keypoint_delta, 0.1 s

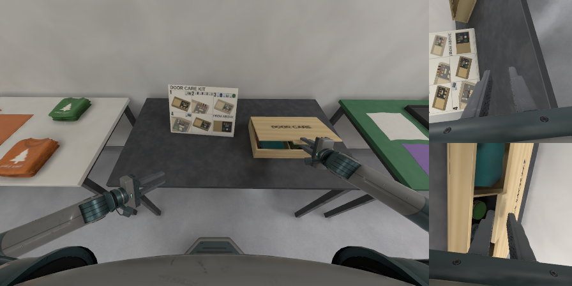R 446 604 475, 1 55 84, 1 -84 55, 24. L -246 655 307, 57 50 65, -7 82 -57, 31. Base. Head 0 52. Camera 770, 0 79 62, 100 0 0

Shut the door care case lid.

R500523492500491507500498500 L500500500 B500500500
